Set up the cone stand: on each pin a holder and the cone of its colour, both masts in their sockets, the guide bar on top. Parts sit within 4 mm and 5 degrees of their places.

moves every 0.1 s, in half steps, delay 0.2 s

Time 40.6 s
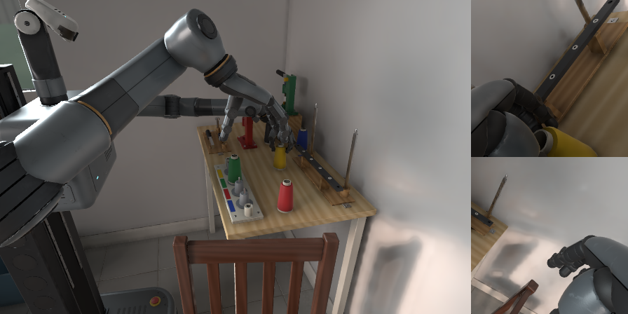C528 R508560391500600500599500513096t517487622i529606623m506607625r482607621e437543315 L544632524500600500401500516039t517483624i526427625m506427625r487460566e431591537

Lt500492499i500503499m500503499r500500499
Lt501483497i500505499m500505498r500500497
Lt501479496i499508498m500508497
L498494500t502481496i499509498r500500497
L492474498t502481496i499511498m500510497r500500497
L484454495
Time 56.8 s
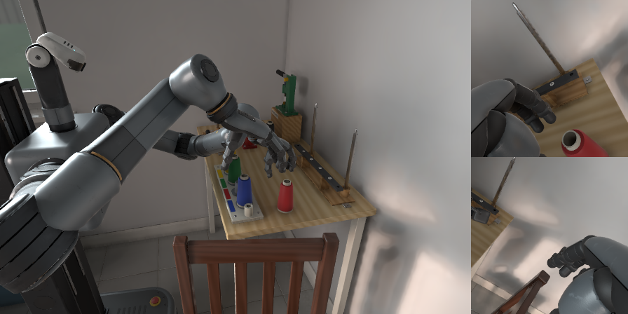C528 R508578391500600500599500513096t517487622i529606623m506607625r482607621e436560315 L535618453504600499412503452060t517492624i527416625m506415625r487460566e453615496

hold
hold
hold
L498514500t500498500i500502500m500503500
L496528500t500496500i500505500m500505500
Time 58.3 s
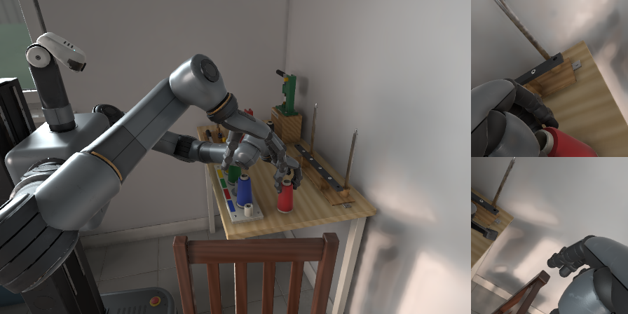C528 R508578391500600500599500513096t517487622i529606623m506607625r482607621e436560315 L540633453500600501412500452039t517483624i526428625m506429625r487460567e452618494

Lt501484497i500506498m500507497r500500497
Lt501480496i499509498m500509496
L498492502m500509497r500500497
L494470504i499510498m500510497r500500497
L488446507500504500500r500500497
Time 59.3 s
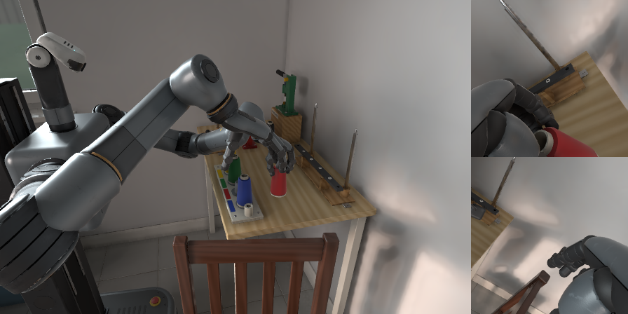C528 R508578391500600500599500513096t517487622i529606623m506607625r482607621e436560315 L534619456500600500409501459035t517481623i526429624m506430624r487460560e452616498

L442446533500536502500r500499498e484496549
L440452533500536502500e481490557
L440460533500534502500e476480569
L438472535500534500500t502481496r500498499e464476580
L438490533500532502500e454482582
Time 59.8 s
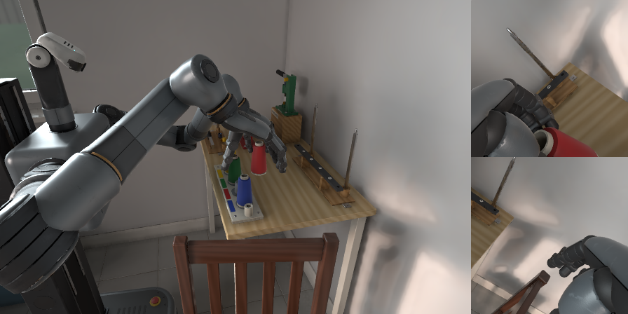C528 R508578391500600500599500513096t517487622i529606623m506607625r482607621e436560315 L516602465501600500400501493035t517481623i526429624m506430624r487459557e447615512

L447522529500524502500e444492577
L461550520498516502500e441510559
L477558511498510502500
L490550505
L498528500
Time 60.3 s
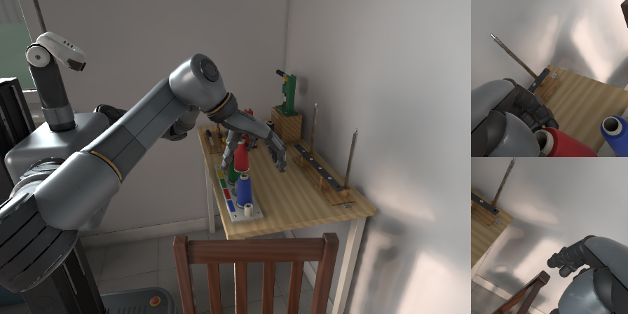C528 R508578391500600500599500513096t517487622i529606623m506607625r482607621e436560315 L502606473501600500401501515035t517481623i526429624m506430624r486457556e434613532

hold
hold
hold
L496504498
L492510498
L494524498
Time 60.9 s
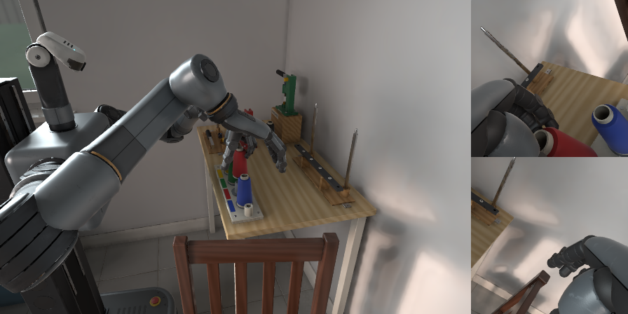C528 R508578391500600500599500513096t517487622i529606623m506607625r482607621e436560315 L502611473500600500401500516035t517481623i526429624m506430624r486457556e430616534

L498538500
L500544500
L502544500
L502542500
L500540500
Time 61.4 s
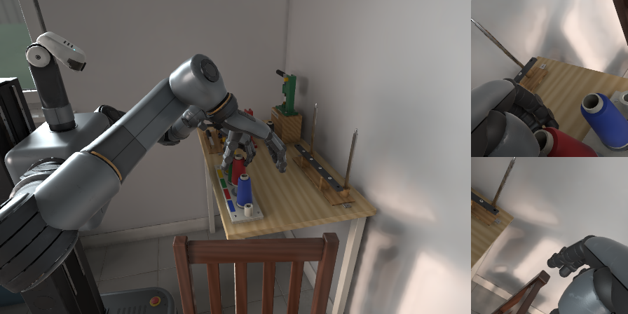C528 R508578391500600500599500513096t517487622i529606623m506607625r482607621e436560315 L501620473500600500401500516035t517481623i526429624m506430624r486457556e426620535

L500532500
L500520502
hold
L500502500
hold
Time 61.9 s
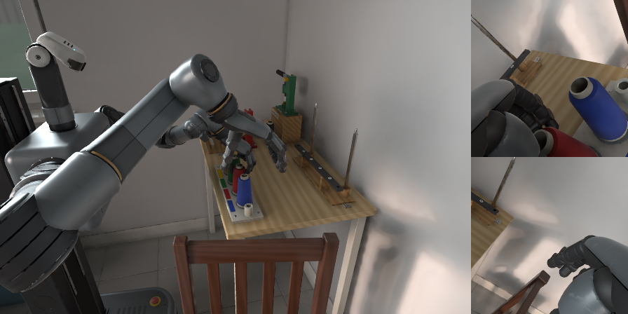C528 R508578391500600500599500513096t517487622i529606623m506607625r482607621e436560315 L501629473500600500401500516035t517481623i526429624m506430624r486457556e422624535

hold
Lt501490499i500505499m500505499
L500500500t500501500i500501500m500501500
L500496500i500499500m500499500
L500490500t500501500i500498500m500498500
L500478500t500501500i500497500m500497500
L498472500t500502500i500497500m500497500
L498482500t500507500i501491500m500490500r500502504
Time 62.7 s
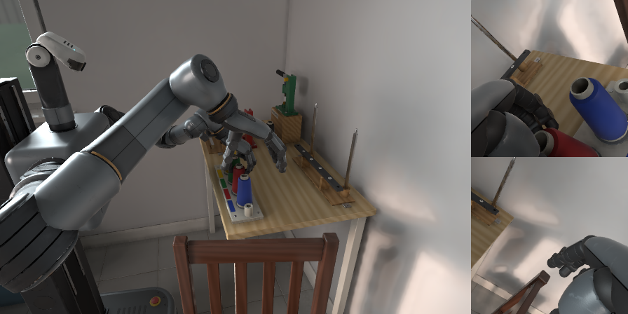C528 R508578391500600500599500513096t517487622i529606623m506607625r482607621e436560315 L501628473500600500401500516039t517484624i526428625m506429625r486457556e422623535

L500494500t500508500i501489500m500488500r500503506
Lt500506500r500502507
Lr500501506
Lr500500505
L500498498
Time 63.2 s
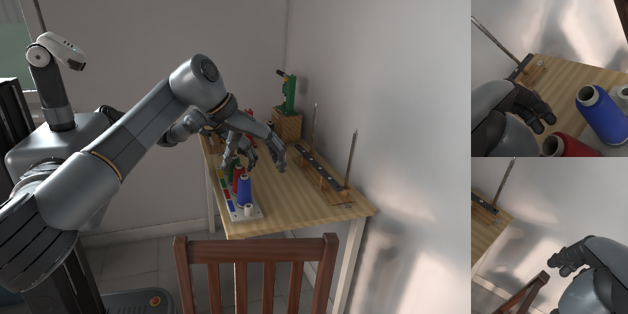C528 R508578391500600500599500513096t517487622i529606623m506607625r482607621e436560315 L501624473500600500401500516056t517490624i527418625m506418625r487459561e424622535

R500494500 L500494500
R500486500e500488500 L500488500e500486502
R500478500e500476500 L500478500e498474502
R498470500e500468500 L498468500e498466500
R498462500e500460500 L498462500e500462500
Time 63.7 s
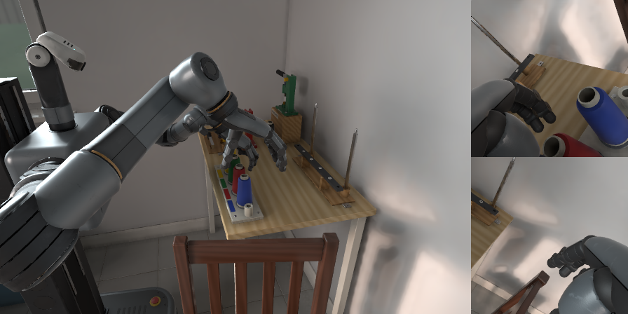C528 R508576391500600500599500513096t517487622i529606623m506607625r482607621e436559315 L501623473500600500401500516060t517492624i527415625m506415625r487460566e424621535

R500454500e500456502 L500454500e502458500
R500446500e502456502 L500446500e506454500
R500452500e502460502 L500452500e504456500
R500458500e502462500 L500460500e500460500
R500462500e500460500 L500462500e498460500
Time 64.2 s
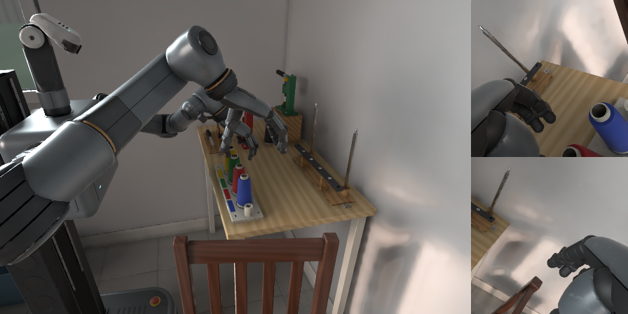C528 R508566391500600500599500513096t517487622i529606623m506607625r482607621e437548315 L501613473500600500401500516060t517492624i527415625m506415625r487460566e425610535

R500460500e500458500 L500460500e500460500
R500458500e500458500 L500456500e502458500
R500460500e500460500 L500458500e500460500
R500458500e500460500 L500458500e500460500
R500460500e500460500 L500460500e500460500
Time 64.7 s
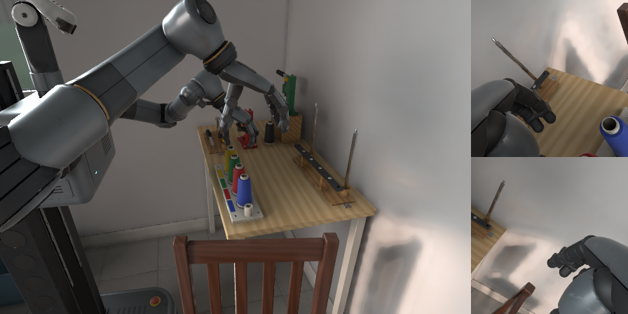C528 R508555391500600500599500513096t517487622i529606623m506607625r482607621e437537315 L501601473500600500401500516060t517492624i527415625m506415625r487460566e425599535

R500462500e498460500 L500462500e498460500
R498460500e500460500 L500460500e500460500
R498458500e500460500 L498460500e500460500
R500462500e500460500 L500460500e498460500
R500460500e500458500 L500460500e498458500
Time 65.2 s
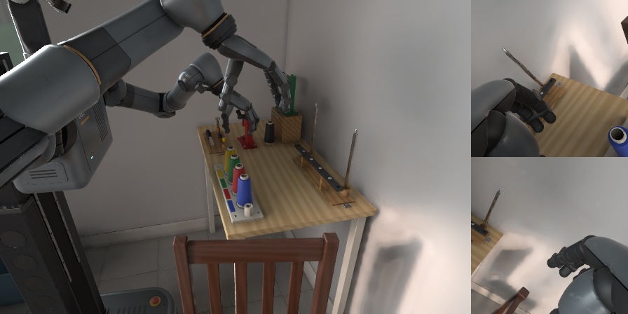C528 R508544391500600500599500513096t517487622i529606623m506607625r482607621e437526315 L501590473500600500401500516060t517492624i527415625m506415625r487460566e425588535

R500456500e500456500 L500456500e500456500
R500456500e500456500 L500456500e500456500
R500456500e500456500 L500456500e500456500
R500456500e500456500 L498456500e500458500
R500458500e500458500 L498458500e500458500
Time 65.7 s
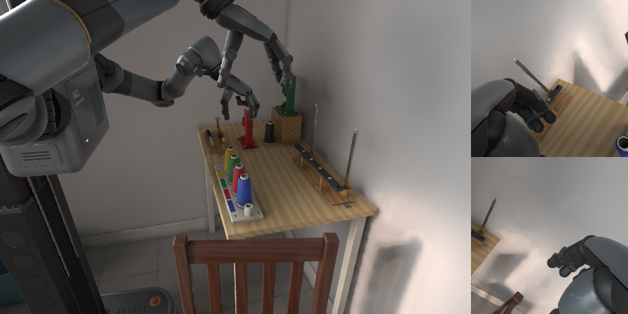C528 R508532391500600500599500513096t517487622i529606623m506607625r482607621e437515315 L501578473500600500401500516060t517492624i527415625m506415625r487460566e425576535

R500458500e500458500 L500458500e500458500
R498458500e500458500 L500458500e500458500
R498458500e498458500 L500458500e500458500
R500464500e498460498 L500464500e498462500
R500472500e496462498 L500472500e494464500
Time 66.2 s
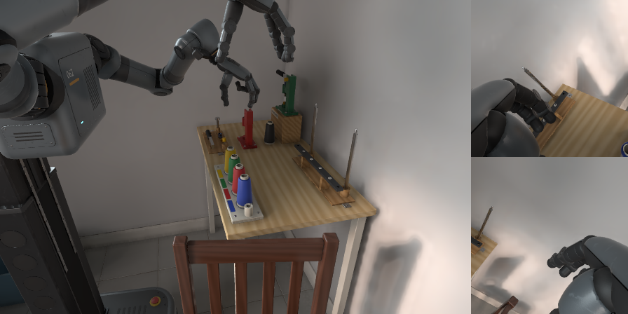C528 R508519391500600500599500513096t517487622i529606623m506607625r482607621e437503315 L501565473500600500401500516060t517492624i527415625m506415625r487460566e425564535

R500482500e498474498 L500482500e494476500
R500492500
hold
hold
hold
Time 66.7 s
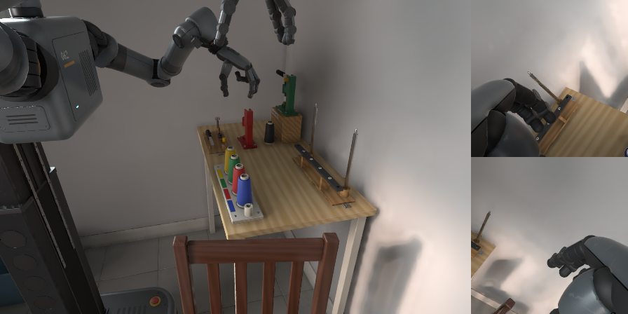C528 R508513391500600500599500513096t517487622i529606623m506607625r482607621e436495315 L501559473500600500401500516060t517492624i527415625m506415625r487460566e424557535

hold
hold
B500500495
B500500483
L500498500 B500500467
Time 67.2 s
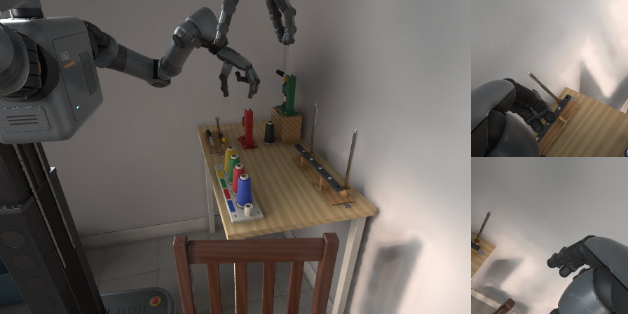C528 R508513391500600500599500513096t517487622i529606623m506607625r482607621e436495315 L501559473500600500401500516060t517492624i527415625m506415625r487460566e424557535

R500498494 L500498496 B500500453
B500500442
R498500492 L500498494 B500500434
B500500428
B500500427
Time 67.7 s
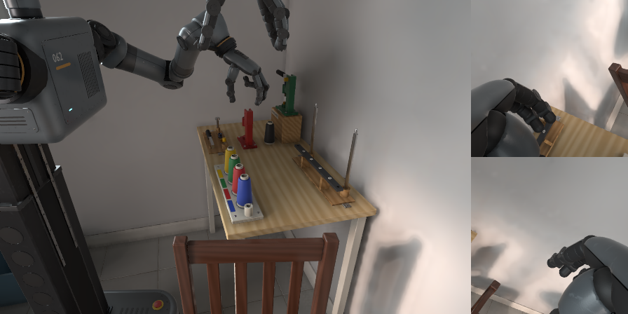C528 R501513371500600500600500498096t517487622i529606623m506607625r482607621e421495308 L507559452500600500405500531060t517492624i527415625m506415625r487460566e438557527

L498500500 B500500430
B500500434
B500500441
B500500453
B500500467
